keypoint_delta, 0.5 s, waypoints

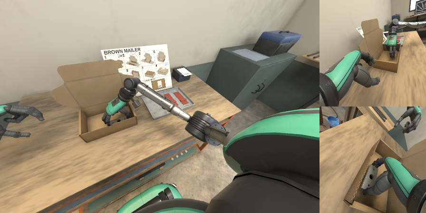R -185 470 327, 1 100 0, -89 1 -45, 84, tips 15 -2 125, 24 97 126, 6 97 125, -10 43 55, -22 42 50. L -444 362 214, 54 83 11, -35 34 -88, 48, tips 15 -15 124, 24 -78 125, 6 -78 125, -9 -40 66, -21 -39 59. Base. Head -28 40. Camera 504, 5 73 68, 100 -6 0

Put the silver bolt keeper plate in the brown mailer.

R501509499486499494512499508t502538498i499482501m500480498r500500500l500500500 L500500500502498503499501496t500500500i500499500m500500500r500500500l500500500 B500500500 E501500
